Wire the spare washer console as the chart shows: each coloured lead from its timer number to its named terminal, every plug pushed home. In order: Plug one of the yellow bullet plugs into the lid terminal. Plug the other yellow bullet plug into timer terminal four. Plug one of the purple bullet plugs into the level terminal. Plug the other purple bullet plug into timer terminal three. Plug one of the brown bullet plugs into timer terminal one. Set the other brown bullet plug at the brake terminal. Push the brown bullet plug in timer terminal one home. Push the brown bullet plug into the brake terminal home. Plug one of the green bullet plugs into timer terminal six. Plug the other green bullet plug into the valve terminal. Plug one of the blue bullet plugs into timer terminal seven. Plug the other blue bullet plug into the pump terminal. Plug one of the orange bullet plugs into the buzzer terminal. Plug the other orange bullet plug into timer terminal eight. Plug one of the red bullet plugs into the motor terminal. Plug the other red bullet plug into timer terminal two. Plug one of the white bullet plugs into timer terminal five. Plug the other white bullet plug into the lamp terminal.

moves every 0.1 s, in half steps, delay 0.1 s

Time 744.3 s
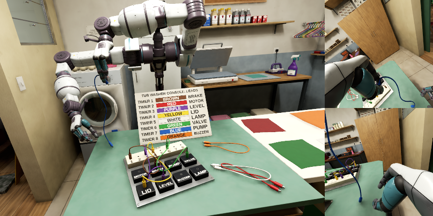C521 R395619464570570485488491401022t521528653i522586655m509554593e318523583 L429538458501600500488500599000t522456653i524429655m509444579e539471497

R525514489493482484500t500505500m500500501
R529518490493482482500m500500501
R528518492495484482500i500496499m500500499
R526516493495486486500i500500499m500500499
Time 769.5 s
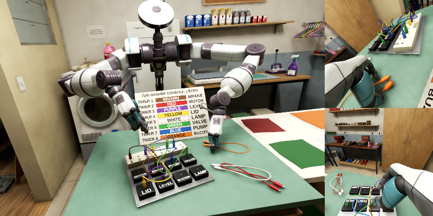C521 R475580411550586506511500401014t521534653i523582655m509555592e359553510 L556636451500600500531500595011t524464633i526420635m508446593e643531543

hold
hold
Lt500500501
hold
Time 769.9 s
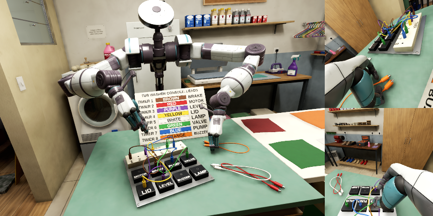C521 R475580411550586506511500401014t521534653i523582655m509555592e359553510 L556636451500600500531500595011t524464633i526420635m508446593e644531543

hold
L492502504
L482502505
L478502507
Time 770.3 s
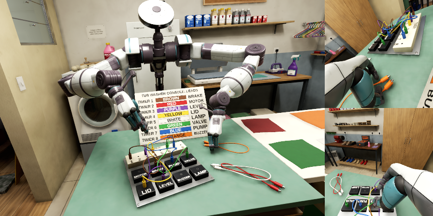C521 R475580410550586506511500401014t521534653i523582655m509555592e359553510 L555636451500600500531500595011t524464633i526420635m508446593e643531543

L476502507
L476502507t501501500
L478502507
L486502505
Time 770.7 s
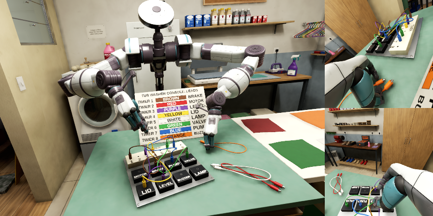C521 R475580410550586506511500401014t521534653i523582655m509555592e359553510 L550636453500600500531500595011t524464633i526420635m508446593e642533541

hold
Lt502501501
hold
hold
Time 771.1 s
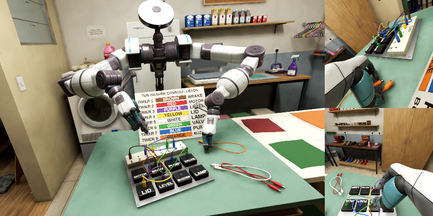C521 R475580410550586506511500401014t521534653i523582655m509555592e359553510 L549636453500600500531500595011t524464633i526420635m508446593e642534541

Lt500498500i500502500
Lt499495500i500505500
hold
Li501505500
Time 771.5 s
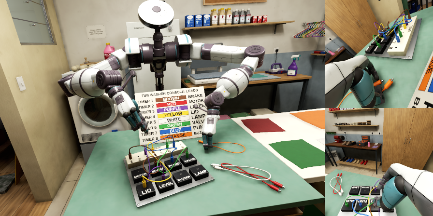C521 R475580411550586506511500401014t521534653i523582655m509555592e359553510 L549636453500600500531500595007t524462633i526423635m508446593e642534541

Lt500498500i501505500
Lt500498500i500505500
Lt500497500i500505500
Lt500496500i500505500
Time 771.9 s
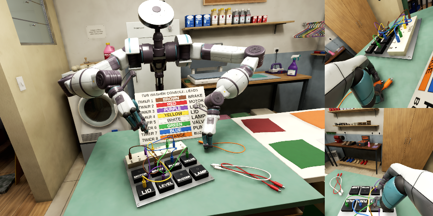C521 R475580411550586506511500401014t521534653i523582655m509555592e359553510 L549636453500600500531500595001t524459633i527429636m508446593e642534541

Lt500500499i500501499
Lt501497499i501504498m500500497
Lt501495498i501505497m500501496
hold
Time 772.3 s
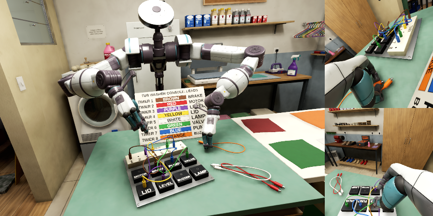C521 R475580410550586506511500401014t521534653i523582655m509555592e359553510 L549636453500600500531500595000t524458633i527430635m508446592e642534541

Lm500500496
Lm500500496
Lm500500496
Lm500500496
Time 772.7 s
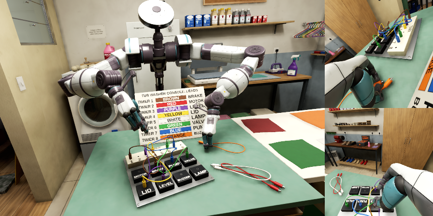C521 R475580411550586506511500401014t521534653i523582655m509555592e359553510 L549636453500600500531500595000t524458633i527431635m509446587e642534541

R506498500
R518496503e506494492 Lm500500496
R534496506500500498500e511488487
R548492509e517484479 Lm500499497
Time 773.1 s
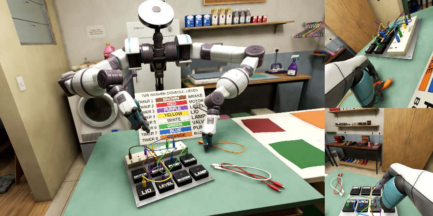C521 R478579411550586506511500401014t521534653i523582655m509555592e360553509 L549636453500600500531500595000t524458633i527431635m509446582e642534541

R561492513502500498500e523480473
R573488518502498498500e530472468
R585486525500498498500e534466464 Lm500499498
R589486529500500498500e536460462 L500502500
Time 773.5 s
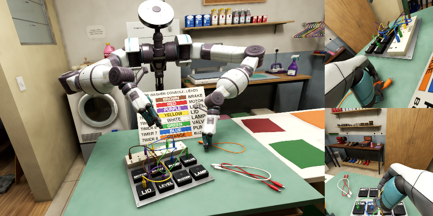C521 R492577414552585507512501401014t521534653i523582655m509555592e365548503 L549636453500600500531500595000t524458633i527431635m509445580e642533541

R592486533e540454460
R590488535500498498500e542448460
R586490539500498500500e544444462
R580494540e546440464
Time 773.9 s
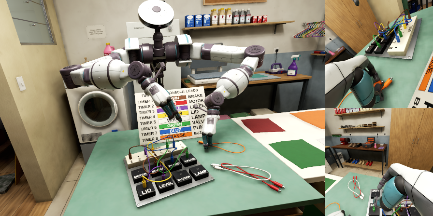C521 R512575422553585508513501401014t521534653i523582655m509555592e373538494 L549636453500600500531500595000t524458633i527431635m509444578e642534541

R572492540e546436468
R562498539500500502500e544436472
R552500535e541438476
R542502530500500504500e537442482
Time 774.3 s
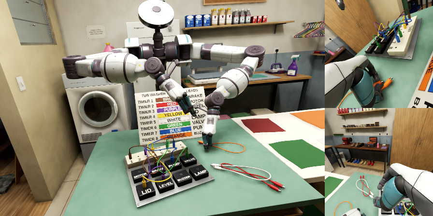C521 R527574430552585507512501401014t521534653i523582655m509555592e383525488 L549636453500600500531500595000t524458633i527431635m509444578e642534541

R533502526498502504500e533446486
R525502521e529450490
R517508517e522462493
R513502513500500502500e518470495
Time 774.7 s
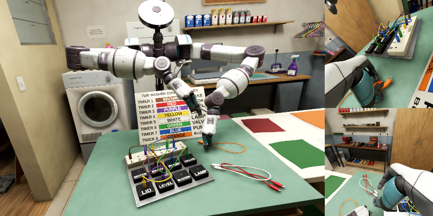C521 R534575436551586506511500401014t521534653i523582655m509555592e390514484 L549636453500600500531500595000t524458633i527431635m509444578e642534541

R506502506e512480497
R502502502
hold
hold
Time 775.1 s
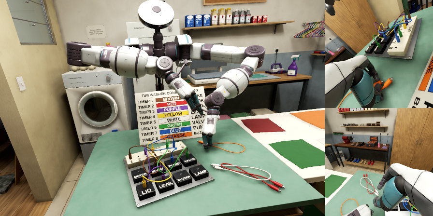C521 R535575437550586506511500401014t521534653i523582655m509555592e393509484 L549636453500600500531500595000t524458633i527431635m509444578e642534541

hold
R500498500 L500498500
Rt500498500i500503499 L502494500t501494498i501507497m500500501
L504486498t501493498
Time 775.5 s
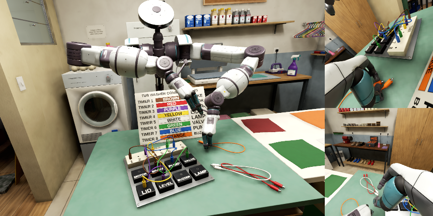C521 R535575437550587506511500401014t521534653i523582655m509555592e393509484 L549636453500600500531500595000t524458633i527431635m509444578e642534541

Rt500498500i500502500 L504476498500500502500t501493497
L506460496t501492497i502508496
L512446497502500504500e509466513
L516422495504502506500m500500499e515452521
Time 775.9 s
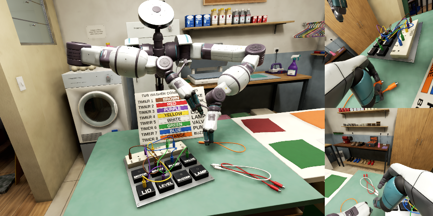C521 R535575437550587506511500401017t521532653i523585655m509555592e392509484 L550629453499600500531501595000t524457633i528431636m509444579e643531543

L518402493504502508500e519442527
L520390495504502508500e520442531
L520386495504502508500e518446533
L518384493504502508500e516450533
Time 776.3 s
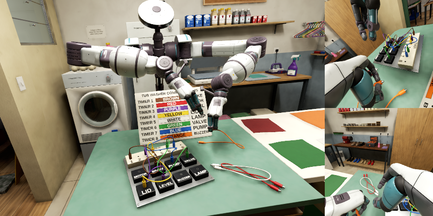C521 R535575437550587506511500401017t521532653i523584655m509555592e393509484 L554608452493600502532501595000t524457633i528431636m509444578e647520548

L518382493504500508500e512454531
L518386495505500510500e510460529
L518382495505502510500e509464527
L518384495506502508500e507468522
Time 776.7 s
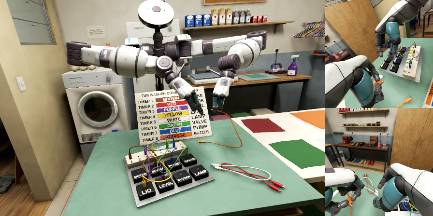C521 R535575437550586506511500401017t521532653i523584655m509555592e393509484 L558583450486599504533501595000t524457633i528431636m509444578e650510556

L518384493504502508500e503470516
L516384495503502510500e503474516
R500500500 L516382495503502510500e499474510
L516382495504502508500e498468508
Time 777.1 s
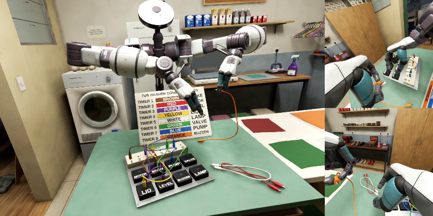C521 R535575437550587506511500401017t521532653i523584655m509555592e393509484 L561558449480598507534501594000t524457633i528431636m509444578e652504560

R502504502 L518388495506502508500
R514502501 L520384493505502510500
R530512504 L522386493505502512500e494476498
R558522505 L526388495505502514500e494476498
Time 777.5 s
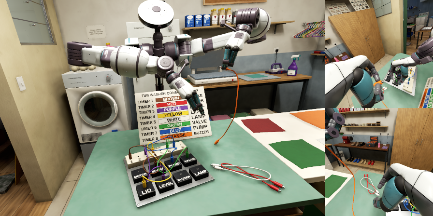C521 R538576438550586506511500401017t521532653i523584655m509555592e396510483 L566530448472595510535500593000t524457633i528431636m509444578e651497562

R578532506 L536392496507502516500e494478498
R586556511 L556418497511504523500e500500502
R578574508 L572446498512506531500e506516506
R558598507 L570514498512506529500e511536511
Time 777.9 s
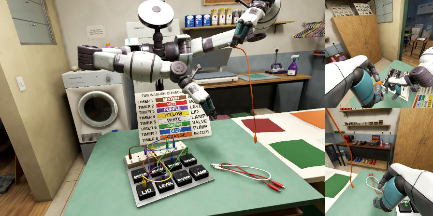C521 R553584439550587506512501401017t521532653i523584655m509555592e408514478 L574512448460590516538500593000t524457633i528431636m509444578e651495562

R536604502498502500500 L552564497509504521500e513540515
R516606501 L526578499505502510500
R502598500e514568503 L506558500
R496570502e506546502 L496532502
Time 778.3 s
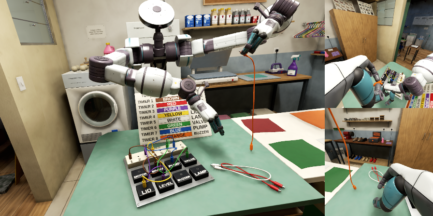C521 R560607440549587506511501401017t521532653i523584655m509555592e418529476 L583523448449583522540500592000t524457633i528431636m509444578e653503565

R496542502e504528502 L498518502
R500520502
R502506500 L502502500
hold
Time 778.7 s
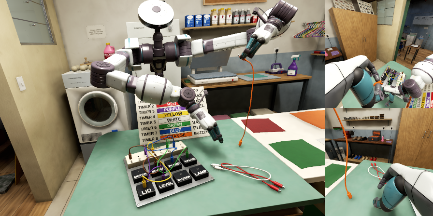C521 R560614440550587505511500401017t521532653i523584655m509555592e420536477 L583526448449583522540500592000t524457633i528431636m509444578e654504565

hold
hold
hold
R498500500
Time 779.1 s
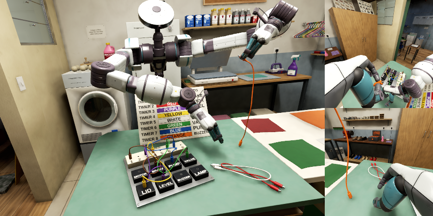C521 R560615440550587505511500401017t521532653i523584655m509555592e420536477 L583526448449583522540500592000t524457633i528431636m509444578e654504565

L500500500
hold
hold
hold
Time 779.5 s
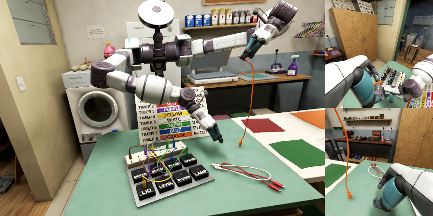C521 R560615440550587505511500401017t521532653i523584655m509555592e419536477 L583526448449583522540500592000t524457633i528431636m509444578e654504565

R500498500
hold
hold
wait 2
R508504498502492500500
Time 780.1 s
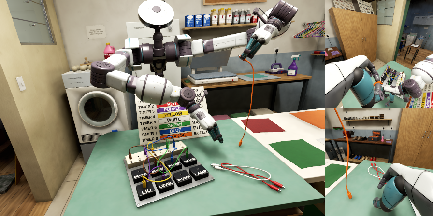C521 R560614440550587505511500401017t521532653i523584655m509555592e419536477 L583526448449583522540500592000t524457633i528431636m509444578e654504565

R522508497504484502500
R540514494508470504500 L500500500
R558518493510458507500e569448490
R562516493510458507500e585442491
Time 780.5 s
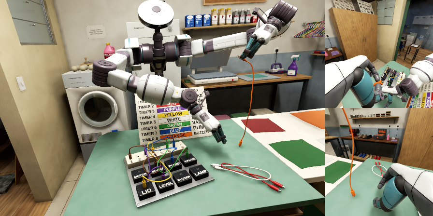C521 R566617440546587517527505404017t521532653i523584655m509555592e428530475 L582526448449583522540500592000t524457633i528431636m509444578e654504565

R558514497508464504500e584454495 L502500500500500502500
R552518501508468504500e578480500
R552516503506472504500e568506504
R553520511504478504500e560530505
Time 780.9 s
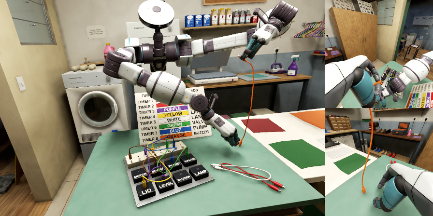C521 R576621440536588532549511414017t521532653i523584655m509555592e442524475 L583526448448583522540500592000t524457633i528431636m509444578e654505565

R547526519502486502500e546536506
R533518514e532518506
R520508509 L500496500500500500500
R512508509
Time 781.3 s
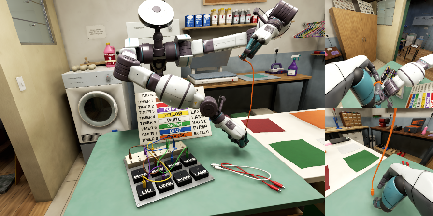C521 R586625442530588537558514420017t521532653i523584655m509555592e452530476 L583526448448583522540500592000t524457633i528431636m509444578e654504565

R506504506
L500500500
hold
hold
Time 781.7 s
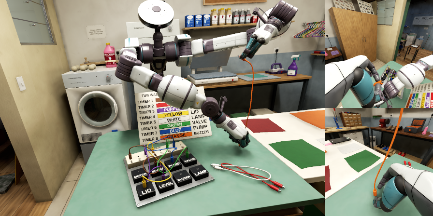C521 R587626444531588537558513420017t521532653i523584655m509555592e454530476 L582526448448583522540500592000t524457633i528431636m509444578e654504565

hold
hold
hold
hold
R506502500t500501500i500499500
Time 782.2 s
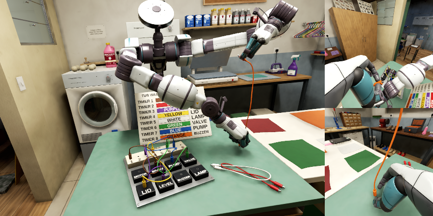C521 R587626444531588537558513420017t521532653i523584655m509555592e454530476 L582526448448583522540500592000t524457633i528431636m509444578e654504565

R512504505t500505500i500496500
R516504507i500495500
R516504507500500498500t500505500i500495500
R512502505t500504500i501495500
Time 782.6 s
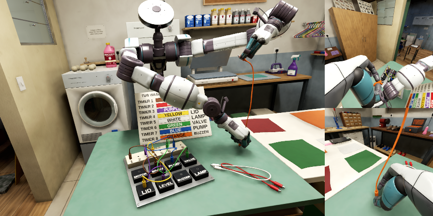C521 R590626445531588537558513420011t521536653i523580655m509555592e456531476 L582526448448583522540500592000t524457633i528431636m509444578e654504565

Rt500504500i501495500
Rt500504500i501495500
R498500500t500504500i501495500
Rt500504500i500495500
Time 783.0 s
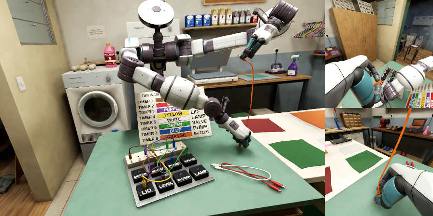C521 R591626445532587537558513420003t522541653i524574655m509555592e456532477 L582526448448583522540500592000t524457633i528431636m509444578e654504565

Rt500504500i500495500
Rt500503499i500496499
Rt501511497i502489496m500500497
Rt502518494i503482493m500499496
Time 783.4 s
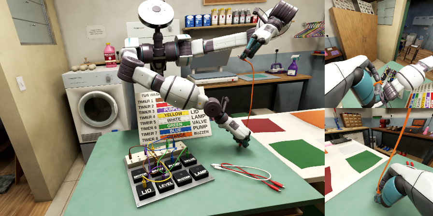C521 R591626445532587537558513420000t521542653i524571655m509555592e456532477 L582526448448583522540500592000t524457633i528431636m509444578e654504565

Rt502520493i503481492
Rt502521493i503480493m500500496
Rm500500496
Rm500500496
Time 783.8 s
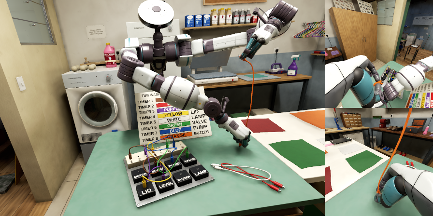C521 R591626445532587537558513420000t521544653i524570655m509554587e456532477 L582526448448583522540500592000t524457633i528431636m509444578e654504565

Rm500500496
hold
Rm500500496
hold
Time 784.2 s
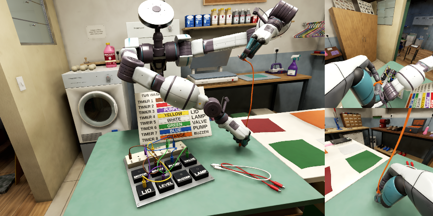C521 R591626445532587537558513420000t521543653i524570655m509554582e456532477 L582526448448583522540500592000t524457633i528431636m509444578e654504565

hold
Rt504521493m500501498
hold
R502502500
hold
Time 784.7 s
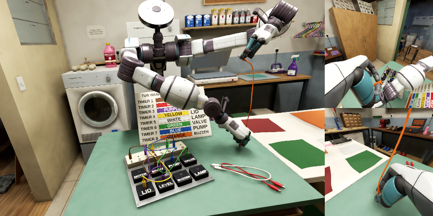C521 R591626445532587537558513420000t521543653i524570655m509555579e456532477 L582526448448583522540500592000t524457633i528431636m509444578e654504565

hold
hold
hold
hold
hold
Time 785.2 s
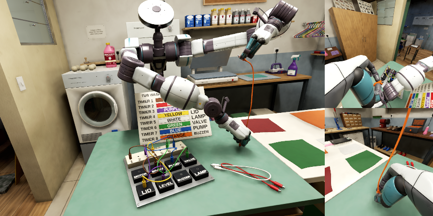C521 R591627445532587537558513420000t521543653i524570655m509555579e456532477 L582526448448583522540500592000t524457633i528431636m509444578e654504565

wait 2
R498498500 L504512508498502496500
R496494500 L507528516496506492500
R494484500 L514552533493510484500
R492474500 L517572547489514477500
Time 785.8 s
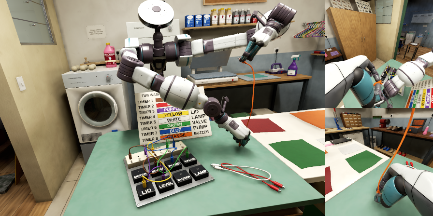C521 R590626445532587537558513420000t521543653i524570655m509555579e456531477 L584530450453585522543500590000t524457633i528431636m509444578e654505567

R486462499e484466495 L521588557485518473500
R480448499498500502500e478454493 L523598559484520471500
R474432497498502502500t503522493i504479492m500501500e470442494 L521606555483518473500e515522555
R472422498498504502500 L517612549485518473500e513522551
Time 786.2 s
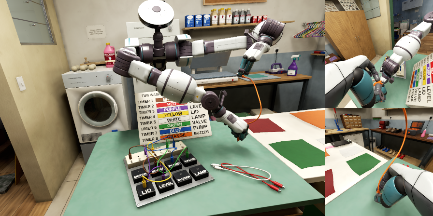C521 R586615445531588536557512419000t521544653i524570655m509555579e450521475 L590554464476596516556500583000t524457633i528431636m509444578e659512580

R470408498496506504500 L514612537485516475500e510522541
R466406500494510508500 L511618525485514479500e506524528
R470400500491514510500 L506620508487512483500e503522512
R472396500489516513500 L498620494491510487500e499520488
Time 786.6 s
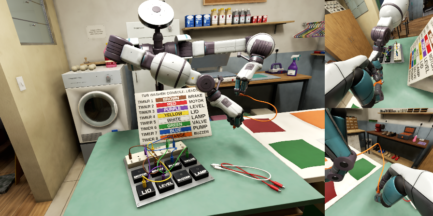C521 R580597444531590530552510415000t521544653i526570655m509556579e445507475 L593576469491599507564500577000t524457633i528431636m509444578e660516586

R476398503487518517500 L491622481492508492500e496520472
R480398501487522517500 L490620469492506492500e490522453
R486396503487524519500 L488616461494504494500e487524443
R492398506487524521500 L484614455494504496500e483528437
